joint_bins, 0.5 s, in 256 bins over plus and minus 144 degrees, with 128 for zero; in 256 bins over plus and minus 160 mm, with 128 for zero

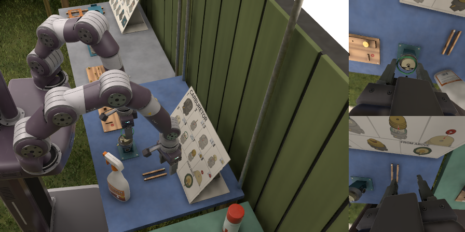R joints -5 44 18 88 0 31 -23, 490 -150 126, -1 0 -100, 48 -88 0, 54. L joints -28 28 29 112 -3 10 42, 342 44 123, 2 0 -100, 19 -98 0, 55. Torso joints 743. Base. Camera 376 -925 1292, 11 66 -75, 99 -13 3

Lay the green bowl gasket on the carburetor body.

128 128 128 128 128 128 128 145 126 129 129 128 128 126 130 149 128 128 128 128
